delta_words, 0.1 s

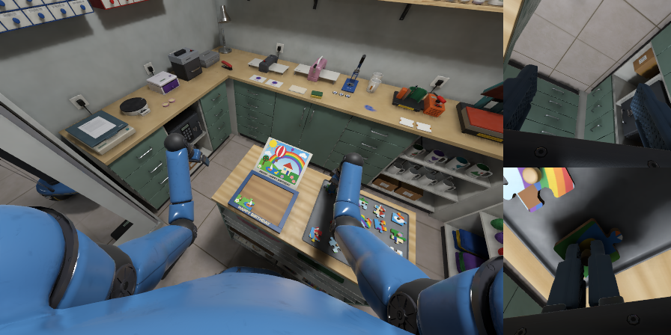R 431 783 446, 0 100 0, -77 0 -63, 10. L -270 654 515, 4 94 34, -99 0 12, 94. Base. Camera 822, 0 81 59, 100 0 0

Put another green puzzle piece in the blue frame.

R left 14 up 22 near 4 cw 3 close 10 L right 0
